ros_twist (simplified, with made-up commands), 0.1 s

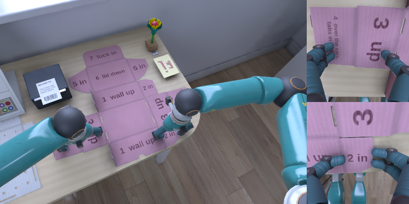R 433 -124 2, 1 5 -100, -2 -100 -5, 45, tips 0 -31 130, 12 32 131, -12 32 131. L 516 160 19, 17 2 -99, -2 -100 -2, 93, tips 0 56 145, 12 -54 147, -12 -55 146. Base. Camera 238 109 746, 39 -27 -88, -40 -91 11

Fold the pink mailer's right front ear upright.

right_twist: {linear: {x: -0.003, y: -0.017, z: 0.006}, angular: {x: 0.00, y: 0.00, z: 0.00}}
right_gripper: {position: 0.044}
right_thumb: {thumb_x: 0.000, thumb_y: 0.000, thumb_z: 0.000}
right_index: {index_x: 0.000, index_y: 0.000, index_z: 0.000}
right_middle: {middle_x: 0.000, middle_y: 0.000, middle_z: 0.000}
left_twist: {linear: {x: 0.000, y: 0.000, z: 0.000}, angular: {x: 0.00, y: 0.00, z: 0.00}}
left_gripper: {position: 0.099}
left_thumb: {thumb_x: 0.000, thumb_y: 0.000, thumb_z: 0.000}
left_index: {index_x: 0.000, index_y: 0.000, index_z: 0.000}
left_middle: {middle_x: 0.000, middle_y: 0.000, middle_z: 0.000}
cmd_vel: {linear: {x: 0.000, y: 0.000}, angular: {z: 0.00}}
